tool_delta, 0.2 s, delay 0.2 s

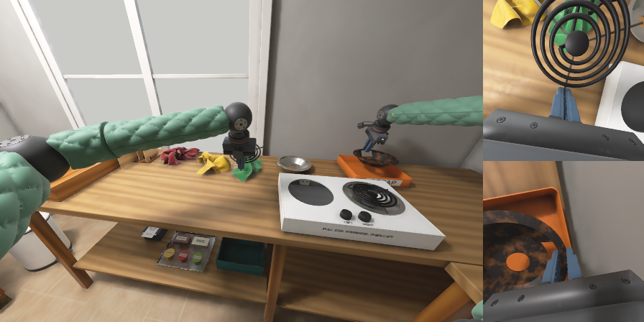R 692 351 823, 5 95 30, 15 -31 94, 14. L -2 304 550, 5 95 30, 99 0 -16, 2. Base. Camera 462, 0 46 89, 100 0 0

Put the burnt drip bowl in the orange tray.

R499492511500500501486 L500500499500501500498 B500500500
